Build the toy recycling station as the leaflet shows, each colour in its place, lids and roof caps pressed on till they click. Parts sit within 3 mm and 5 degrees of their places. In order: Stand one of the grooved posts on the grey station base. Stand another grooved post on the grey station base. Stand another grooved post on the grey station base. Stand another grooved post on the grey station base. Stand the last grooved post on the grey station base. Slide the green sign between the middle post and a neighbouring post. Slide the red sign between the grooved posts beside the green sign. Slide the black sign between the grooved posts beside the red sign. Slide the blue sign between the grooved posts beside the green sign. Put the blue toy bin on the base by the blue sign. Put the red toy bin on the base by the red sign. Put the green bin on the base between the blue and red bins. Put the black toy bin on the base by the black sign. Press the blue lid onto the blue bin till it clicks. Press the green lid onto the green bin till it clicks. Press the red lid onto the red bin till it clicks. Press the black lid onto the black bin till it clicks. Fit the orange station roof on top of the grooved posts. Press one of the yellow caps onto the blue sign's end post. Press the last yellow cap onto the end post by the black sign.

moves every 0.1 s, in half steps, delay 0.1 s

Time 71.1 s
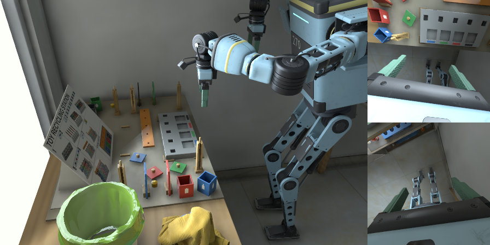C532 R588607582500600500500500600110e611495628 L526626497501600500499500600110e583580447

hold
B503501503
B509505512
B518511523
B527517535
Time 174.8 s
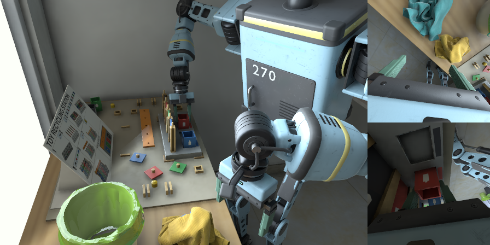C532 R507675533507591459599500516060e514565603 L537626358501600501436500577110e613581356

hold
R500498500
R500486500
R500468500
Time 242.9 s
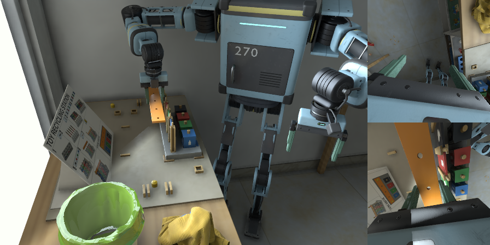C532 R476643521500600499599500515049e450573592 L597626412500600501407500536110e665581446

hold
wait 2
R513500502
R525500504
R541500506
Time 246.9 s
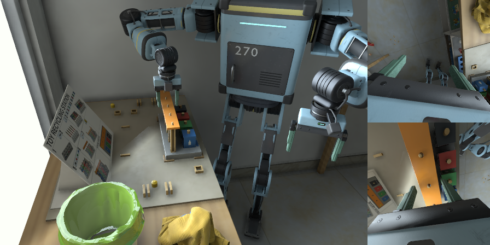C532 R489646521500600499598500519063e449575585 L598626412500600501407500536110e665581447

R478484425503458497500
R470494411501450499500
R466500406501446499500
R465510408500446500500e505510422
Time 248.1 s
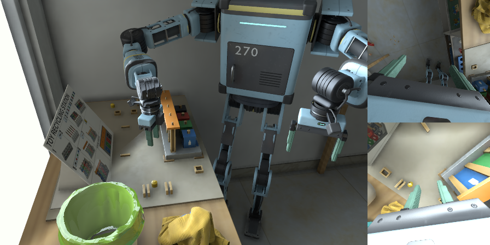C532 R478660465502600502525498597042e461588534 L597626412500600501407500536110e665581447

R507562421496454501500
R505558431497460500500
R504552445499466501500
R502540463497478503500
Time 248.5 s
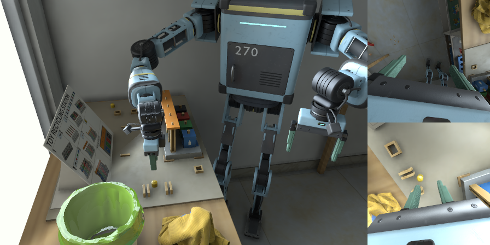C532 R479673448502600501493499600042e474595520 L598626412500600501407500536110e665581447

R501530483497490503500
R497520494499496501500
hold
hold
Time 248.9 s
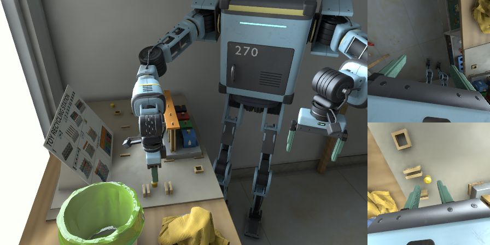C532 R479678445501600500485500599042e477597517 L597626412500600501407500536110e665581447

R500500500
hold
hold
R497512500
R496524501
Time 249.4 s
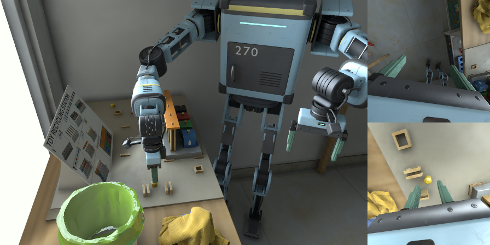C532 R479679445500600500485500599042e478598517 L598626412500600501407500536110e665581447

R497534500500498500500
R497538500
R499534499
R499522499
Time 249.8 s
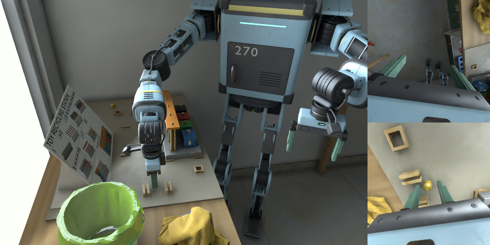C532 R478687445500600500484500599042e482601515 L597626412500600501407500536110e665581447

R500512500
hold
hold
R501498499500500500460
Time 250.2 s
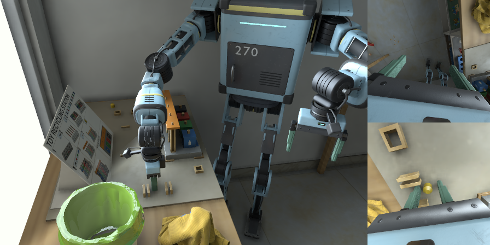C532 R478688445500600500484500599042e483602515 L597626412500600501407500536110e665581447

R500498500501500501460
R500500500500500500465
hold
hold
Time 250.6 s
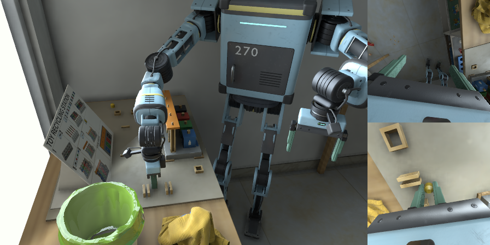C532 R478688445500600500484500599021e483602515 L598626412500600501407500536110e665581447

hold
R501486501500502500500
R504468504500504500500
R510450517500516500500
R522438534501528499500
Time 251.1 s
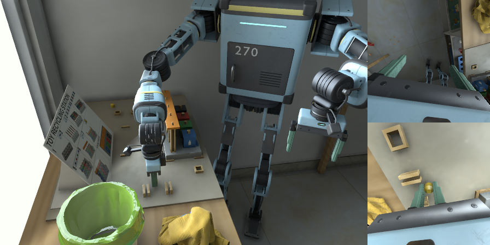C532 R479683445500600500487500599021e477599518 L598626411500600501407500536110e665581447

R526426547501540499500
R529420555501548499500
R527418559501554499500
R528418561501556499500
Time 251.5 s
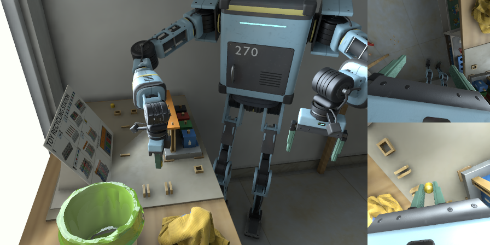C532 R485667456500600499519501598021e464591530 L597626412500600501407500536110e665581447

R528418561501556499500e461460546
R528420564503556500500
R526426571503558500500
R525436575501558499500
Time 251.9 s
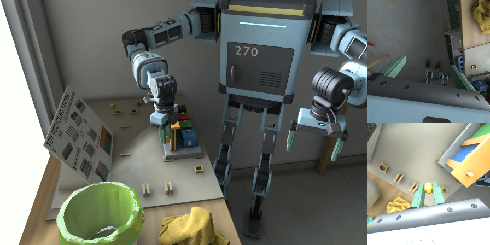C532 R491649470500600499558501581021e456583540 L598626412500600501407500536110e665581447

R521452570501550499500
R517468563503542500500
R512488546503528500500
R507504526501516499500
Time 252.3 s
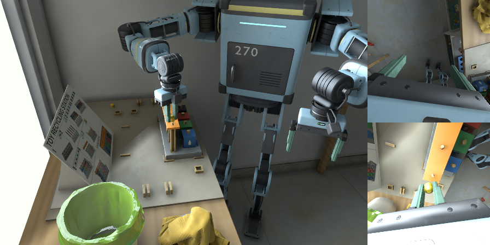C532 R495640485499600500583501556021e453581549 L597626412500600501407500536110e665581447

R504506510
R501502504
hold
hold
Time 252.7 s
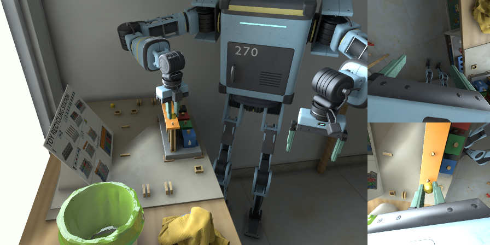C532 R496641487500600500585500552021e452581550 L597626412500600501407500536110e665581447

hold
R499510499
R497520500
R499522501
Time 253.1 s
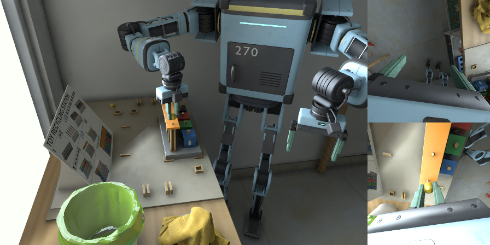C532 R495643487500600500585500552021e452582550 L598626412500600501407500536110e665581447

R499518501
R500514500
R500510500
R500506500
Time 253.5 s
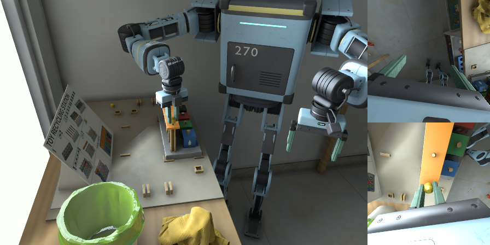C532 R495646487500600500585500552021e453583551 L598626412500600501407500536110e665581447

R500502500500502500500
hold
hold
R500506500500498500500
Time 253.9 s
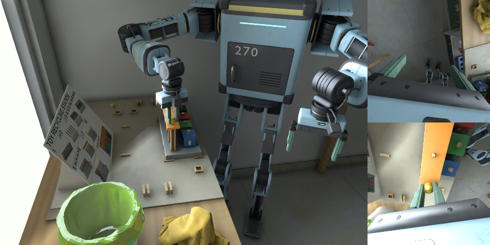C532 R495646487500600500586500552021e453583551 L597626412500600501407500536110e665581447

R500512500
R500514500
R500512500
R500508500
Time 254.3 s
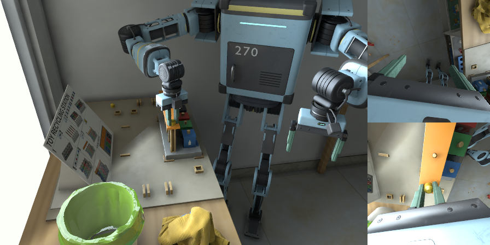C532 R495649487500600500585500552021e453584551 L598626412500600501407500536110e665581447

hold
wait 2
R500500500500500500500
hold
hold
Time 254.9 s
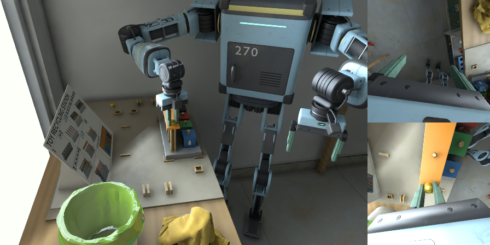C532 R495649487499600500585501552021e453584551 L597627412500600501407500536110e665581447

hold
R500500500500500500515
R500500500500500500514
hold
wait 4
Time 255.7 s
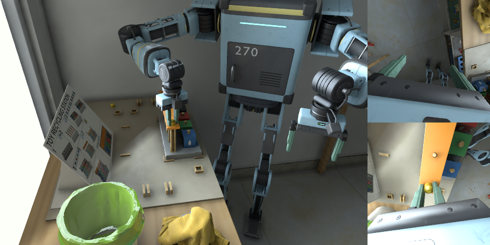C532 R495649487499600500585501552026e453584551 L597626412500600501407500536110e665581447

hold
hold
R500488500
R500472503501500499500
R494466511501508499500
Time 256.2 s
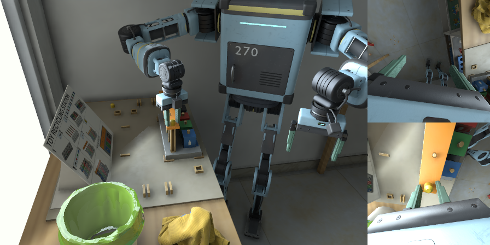C532 R495647487500600500585500552035e453583551 L597626412500600501407500536110e665581447

R485472522503518500507
R474482537506532500500
R464492549507544502500
R458502557508550503500
